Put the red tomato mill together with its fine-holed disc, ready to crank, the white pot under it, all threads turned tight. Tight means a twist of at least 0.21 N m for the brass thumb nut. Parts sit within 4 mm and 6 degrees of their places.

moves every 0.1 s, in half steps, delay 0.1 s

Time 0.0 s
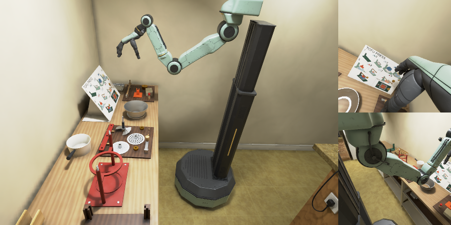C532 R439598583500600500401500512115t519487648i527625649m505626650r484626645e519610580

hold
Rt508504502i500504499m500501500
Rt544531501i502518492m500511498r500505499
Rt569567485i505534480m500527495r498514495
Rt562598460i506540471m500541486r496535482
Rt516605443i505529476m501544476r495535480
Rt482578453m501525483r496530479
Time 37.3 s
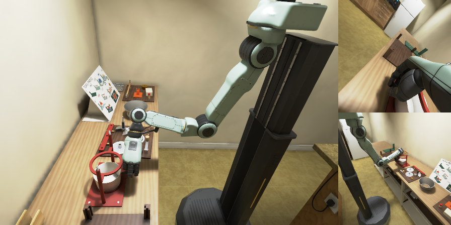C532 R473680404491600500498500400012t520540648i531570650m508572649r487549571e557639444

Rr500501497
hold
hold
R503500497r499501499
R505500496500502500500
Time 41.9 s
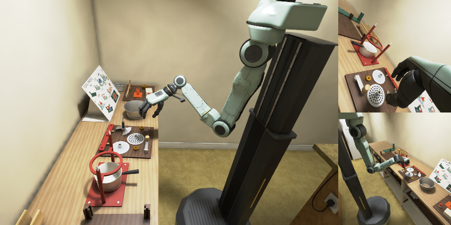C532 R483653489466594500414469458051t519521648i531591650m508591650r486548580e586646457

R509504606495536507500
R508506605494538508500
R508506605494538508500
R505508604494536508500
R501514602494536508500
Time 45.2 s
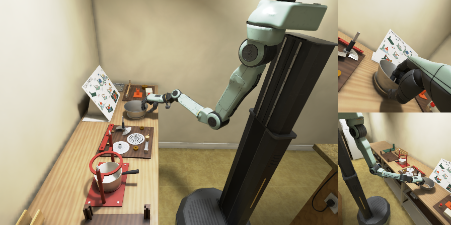C532 R474683547457589513415455527021t520535649i531577650m508573650r486548580e579643469

Rt500504500i500496500m500495500
Rt499504500i500496500m500495500
Rt499504500i500495500m500494500
Rt500504500i500495500m500494500
Rt500505500i500495500m500499499
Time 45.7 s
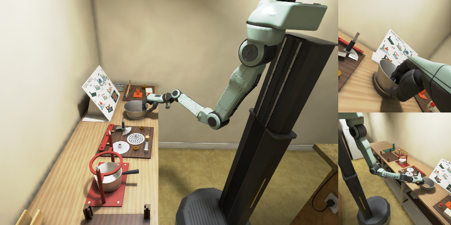C532 R474682547457589513415455527008t519541649i531570650m508566651r486548580e579643469

Rt500505500i500495500m500501499
Rt500505500i500495500
Rt500501500i500495500
Rt500504498i499498499m500497499
Rt501512495i498495497m499493497r500500497
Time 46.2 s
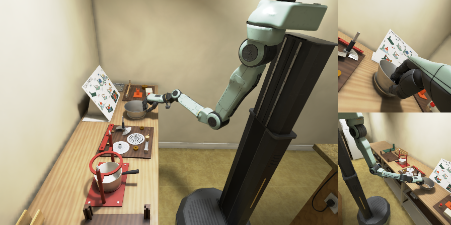C532 R474682547457589513415455527002t520544649i531565651m508567650r486548580e579643469

R500498500501500502500t502520493i497492496m499490496r500500496
R503488497504500507500t502521492i498491496m499491496
R506478495506502513500r500500496
R511466494508502522500t502519493m499491495
R514454491511502530500m499490495r500500497
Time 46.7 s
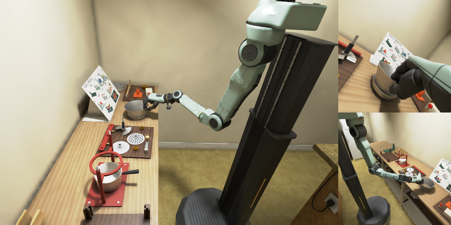C532 R475678546448584517420445526000t519547648i530565650m508566650r486548574e582645465

R514450489514502533500r500501497
R511452486515502534500
R509450480514502533500t503517494i498490496m499487493r500501497
R504450471510502528500
R492442449505500516500r500501497
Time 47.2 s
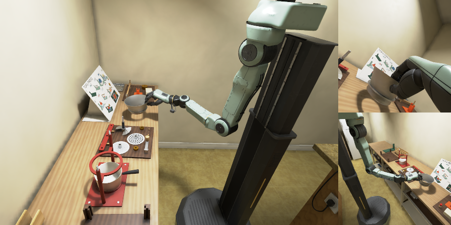C532 R476663541427563528440422519000t519548648i531566650m509567651r486549570e590646456

R483436429502498506500
R478434417500496500500
R477438415500496500500t502517494r500502499
R477440415500496500500
R478440417498496501500
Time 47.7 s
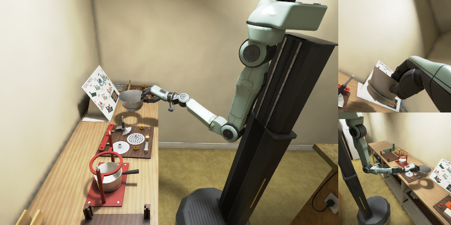C532 R471647520427563527440422517000t519547648i531566650m509567651r486552567e596647448

R480442418498496501500
R480446418500496500500
R481450417500496500500
R482452414498496501500
R483454410498496501500m498486492
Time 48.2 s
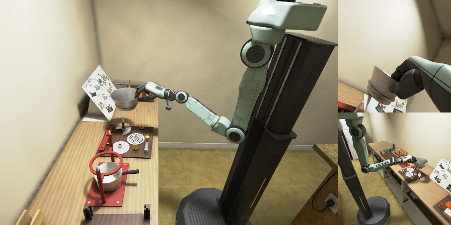C532 R465632496427564524438423516000t519547648i531566650m509567651r486552567e600647446

R486456408498496501500
R488460404500496500500
R490462402501496502500
R491466401500496503500
R493470400500494503500
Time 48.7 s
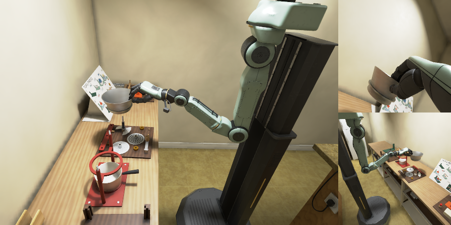C532 R462622469426564522438423515000t519547648i531566650m508567650r486552567e601647448

R497474399
R499476398500496503500
R499478398500496503500
R499480398500496503500
R499482398500496500500
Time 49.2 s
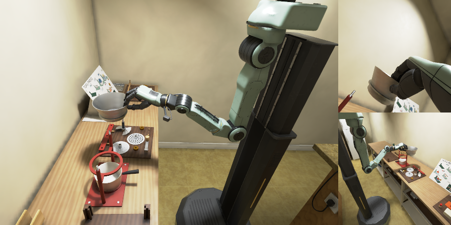C532 R461615441425563520438422513000t519547648i531566650m508567650r486552567e596647449

R499482398500494500500
R502490398
R502502398500496503500
R504526407500494503500
R505554418500494503500t503516494m499485491
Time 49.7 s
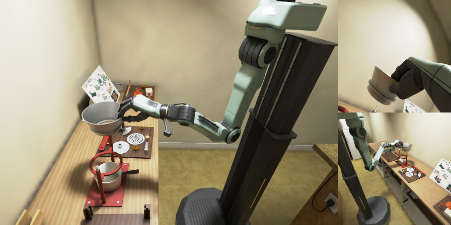C532 R461616412424562517438422510000t519547648i531566650m508567650r486552567e588646444

R506576435500496503500
R508586450501496504500
R506578464
R505564475500496503500
R504550486
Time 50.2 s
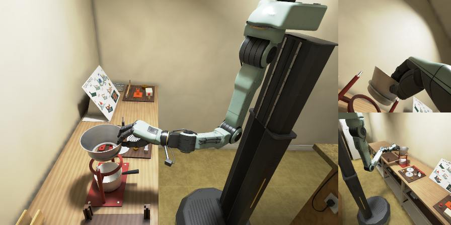C532 R463636399422560516440420508000t519547648i531566650m507566650r486552567e591647445

R502540493500498500500
R502522499
hold
hold
R500498500
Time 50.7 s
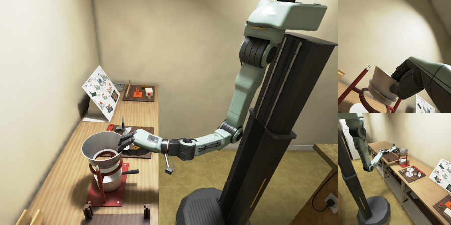C532 R463642398422561515440420508000t519547648i531566650m507566650r486552567e592647446

hold
Rt502516495
hold
hold
hold
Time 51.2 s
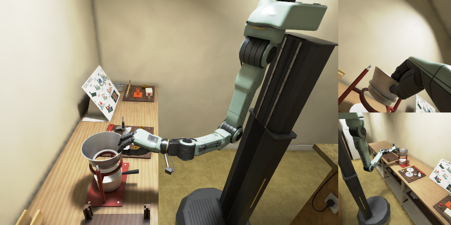C532 R463642398422561515440421508000t519547648i531566650m507566650r486552567e592647446

hold
hold
R494498508495496491500
R486498514491494479500
R490508510493496485500
R497520503
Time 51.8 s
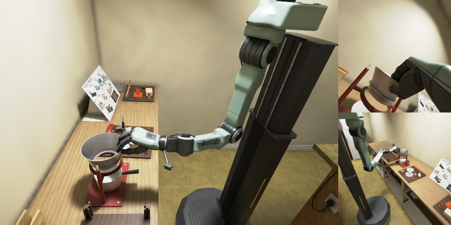C532 R461643400428568510432427510000t519547648i531566650m507566650r486552567e591647446

R497520500
R494510499501500504500
R500514500502500512500
R510524500503500516500
R513528500501500514500
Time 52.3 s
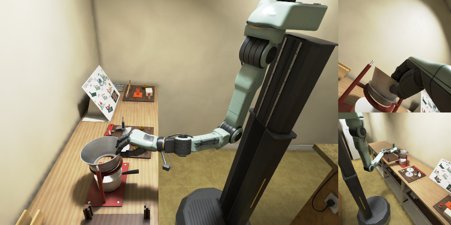C532 R461648399425566510435425509000t519547648i531566650m507566650r486552567e593647447

R510526500502500512500
R504516499
hold
hold
hold
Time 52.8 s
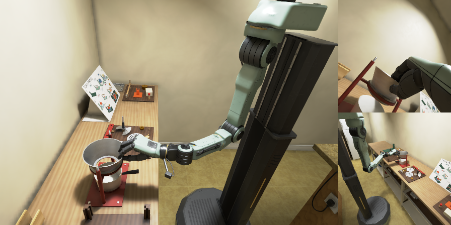C532 R463653399421561511440421508000t519547648i531566650m507566650r486552567e594647448

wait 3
R500498500500500500500t501508498i499495498m500492496
Rt500501500i500499500m500499500
Rt500499500i500501500m500501500
hold
Rt500499499i500501499m500501499
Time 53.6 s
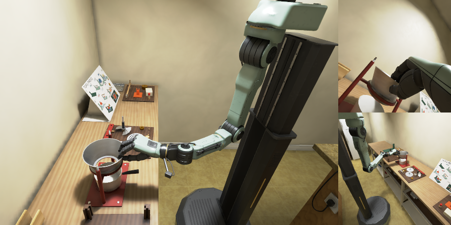C532 R463652399422561511439421508004t519545648i531567650m507568651r486552567e594647448

R500498500
R510482500t500495500i500505500m500505500r500500501
R520466502t500490500i500510500m500509499r500498505
R523456522499500493500t501487501i500512501m500511500r500499506
R520456546497500484500t501487500i500512500m501512500r500499506
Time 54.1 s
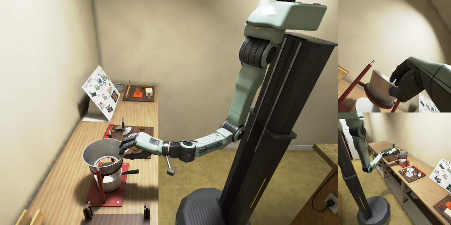C532 R466646401423563511438422508021t519536648i531576650m507576649r486550571e597647450

R509468565495500478500t501489500i500511500m501511500r500499506
R499482578497500474500t500489500i500511500m501511500r500498505
R487498583498500473500r500498505
R477514579497500471500
R470528577496500470500t500499500
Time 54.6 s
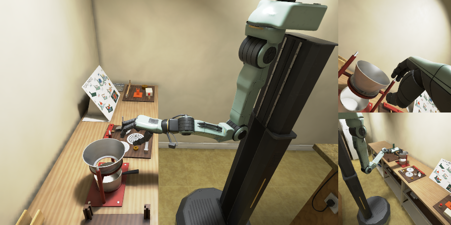C532 R465644422441580508421440510050t519521648i531590650m508590650r486548579e598647450

R464538576496500470500
R461546576496500470500
R458550575496502470500
R457552574496502470500
R456556570497500468500
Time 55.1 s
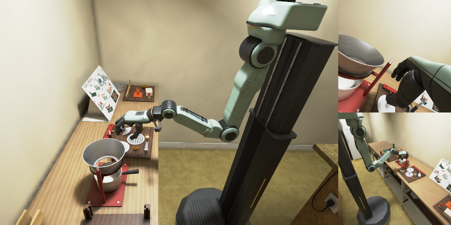C532 R456657443467594504407466513050t519522648i531591650m508591650r486548580e583646448

R457560564497500468500
R456564560497500468500
R458566555496500470500
R463566546497502474500
R471560534499502480500
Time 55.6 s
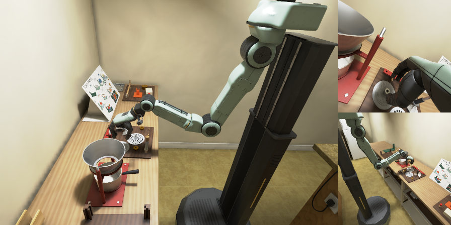C532 R445676459496600500401496513050t519522648i531591650m508591650r486548580e561641452

R486546517
R497528505
R503512500
R502502499
hold
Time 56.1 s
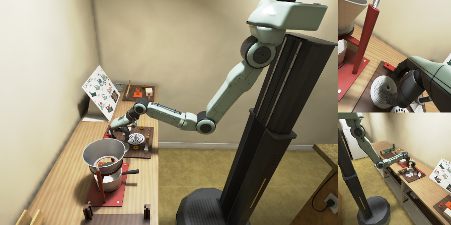C532 R443683461500600500401500513050t519522648i531591650m508591650r486548580e558640453

R498500501500500500500
R500500500
hold
hold
hold
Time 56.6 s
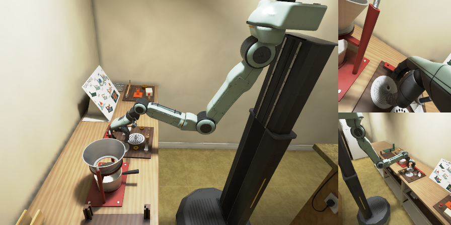C532 R443683461500600500401500513050t519522648i531591650m508591650r486548580e558640453

hold
R500522500t500503500i500497500m500497500
R500542500t500505500i500495500m500495500
R502546499i500495500
R499536498t500504500i500495500m500495500
R500522500t500503500i500495500m500495500
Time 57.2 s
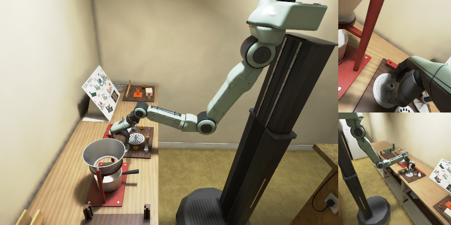C532 R443691461500600500401500513041t519526648i531586650m508586650r486548580e559640453

Rt500503500i500495500m500495500
Rt500503500i500495500m500495500
Rt500503500i500495500m500495500
Rt500503500i500495500m500495500
Rt500504500i500495500m500495500
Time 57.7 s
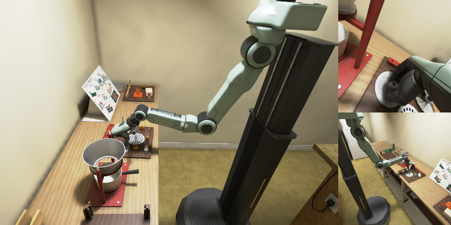C532 R443693461500600500401500513029t520530648i531578650m508578650r486548580e560640453

Rt500504500i500495500m500495500
Rt500504500i500494500m500495500
Rt500504500i500494500m500495500
Rt500504500i500494500m500495500
Rt500504500i500494500m500495500
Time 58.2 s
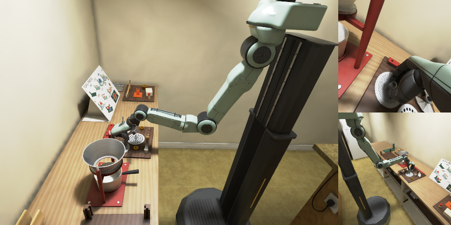C532 R443693461500600500401500513016t520535649i531571650m508571650r486548580e560640453

Rt500499500i500499499m500495500
Rt500505499i499496499m500498499
Rt501517496i498492497m499494497r500500497
Rt502527491i497487495m499491494r500500496
R500496500t502521494i498489496m499493496
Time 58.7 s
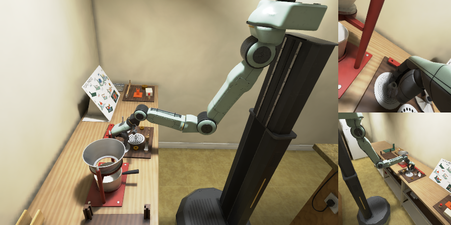C532 R443693461500600500401500513012t519537649i531568650m508567650r486548578e560640453

R500476500t503521494i497487496m499492497r500500496
R500450497t504520494m499491496
R504426492500498500500t504522493i497486495m500490496r500500497
R510412484t505523492i497485494m500489495r500501497
R517404473500496503500t505526491i496484493m500488494r500501497
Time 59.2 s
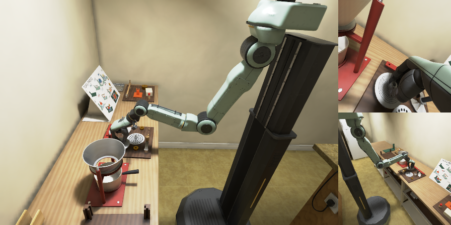C532 R444680460499600500401499512010t518539648i532568651m508567650r487548573e559640452

R521402465500494503500t505527490i496484493r500501497
R522400461501494502500r500501497
R522400461500496503500
R524402460498494501500t506527490r500501498
R521402457500494500500
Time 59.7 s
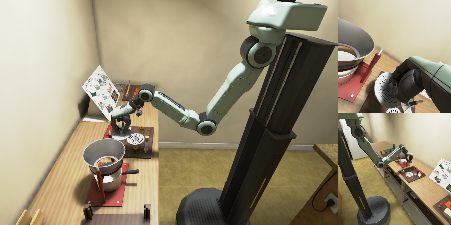C532 R450653450496600500400496508009t518539648i532567650m509567650r486550569e557639450

R515408446500494503500
R507418432500494503500
R496436416500494500500
R485454403499494498500
R477478400499494498500
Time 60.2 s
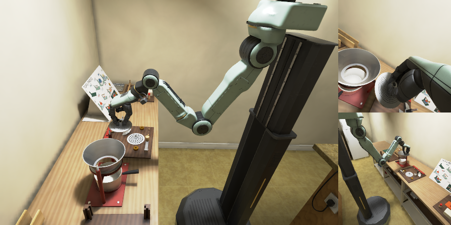C532 R452631432494600500400494503009t519539648i532568650m509567650r486551568e547634442

R473498401500494500500
R472530412500494500500
R472560425499494498500
R475576438499494498500
R480578454
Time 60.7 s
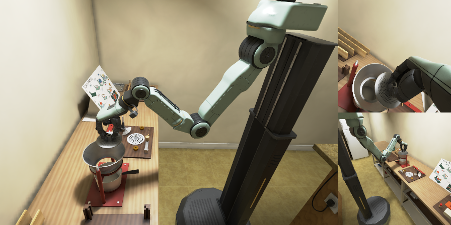C532 R444639407496600500400496497009t519539648i532568650m509567650r486551568e545632433

R488566473498498501500
R497548490
R500526500t507527490i495483493r500501500
hold
hold
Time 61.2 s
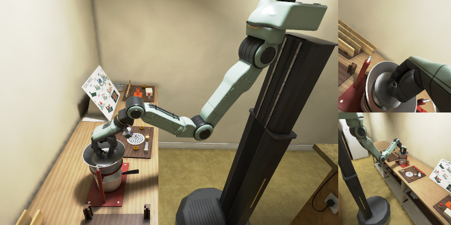C532 R442652402496600500400496496010t519539648i531568651m508567650r486551568e548634433

hold
hold
hold
hold
hold
hold
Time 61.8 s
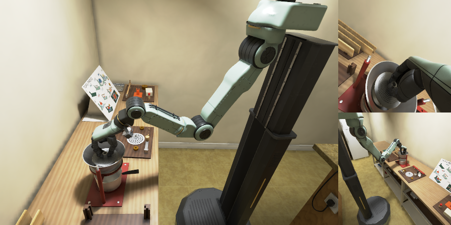C532 R442652402495600500400495496010t520539648i531569651m508566649r486552568e548634433

R500512500
R498522501502498499500
R498526501
R500526500
R502528499
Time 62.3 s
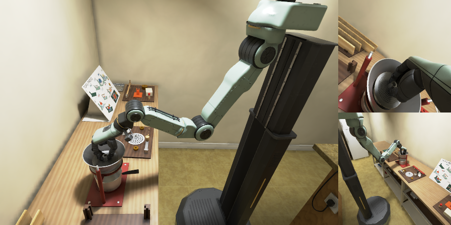C532 R442658402496600500400496495010t520539648i531569651m508566649r486552568e549635433

R500528500
R500526500
R500522500t504527490
R501514502
hold
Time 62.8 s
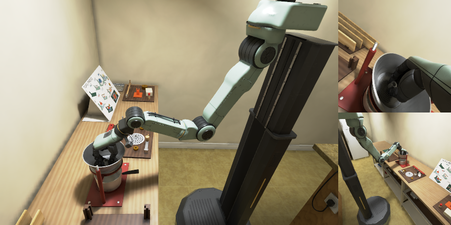C532 R442664402496600500400496495010t520539648i531569651m508566649r486552568e551636434

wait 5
Rt502514496i499491497m499494498
R499500498t501500500i500499500m500499500
Rt500499500i500501500m500501500
R500500500
Rt500500499i499501500m500501500
R500496500t500499500i499501500m500501500
R500478500t500496500i499505500m500506500r500500501
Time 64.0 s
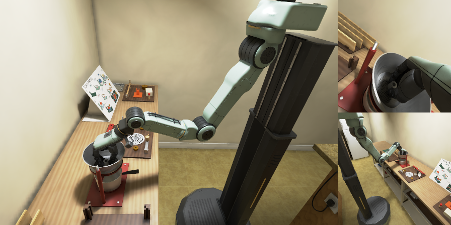C532 R442664402496600500400496495015t520536648i531571651m508568650r486552568e551636434

R500454500t500492500i500513499m500513499r500498505
R500430503t500489500m500515500r500499506
R500412510t500490500i500511499m500513500r500499506
R499416537t500491500i500509499m500511500r500499506
R498432567t500492500i500508500m500509500r500499505
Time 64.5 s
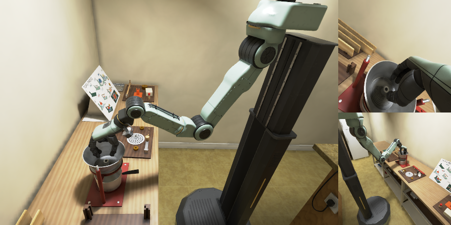C532 R442647404495600500400495495041t520524649i530585650m508585650r486550574e545632434

R498454589t500495500r500499504
R497474601t500499500
R498492605500502497500r500499502
R500504604
R501510602
